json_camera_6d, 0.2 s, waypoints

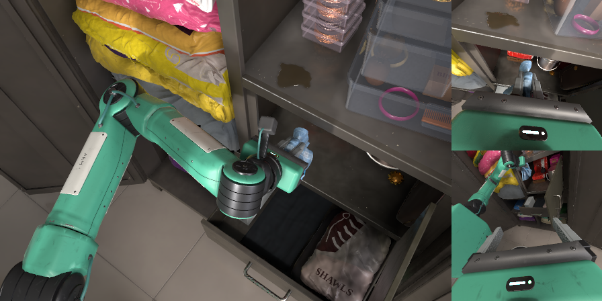R 38 563 461, 5 -63 78, 99 15 6, 110. L 133 -9 845, 53 -34 78, 81 47 -34, 14. Camera 1865, -10 -47 -87
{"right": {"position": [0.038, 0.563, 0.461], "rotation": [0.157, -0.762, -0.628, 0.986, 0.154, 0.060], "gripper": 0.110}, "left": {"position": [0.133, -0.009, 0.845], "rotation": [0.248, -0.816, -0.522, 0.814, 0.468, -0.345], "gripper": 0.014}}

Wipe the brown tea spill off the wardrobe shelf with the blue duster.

{"right": {"position": [0.038, 0.564, 0.461], "rotation": [0.156, -0.762, -0.629, 0.986, 0.153, 0.059], "gripper": 0.110}, "left": {"position": [0.121, -0.031, 0.802], "rotation": [0.252, -0.814, -0.523, 0.810, 0.473, -0.346], "gripper": 0.008}}
